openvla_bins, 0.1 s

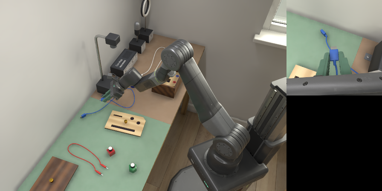R -216 16 1387, -71 53 47, -10 -73 67, 19. Base. Camera 1133, 0 -68 -74

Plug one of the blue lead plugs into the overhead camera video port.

141 118 138 128 138 142 23 128 128 128
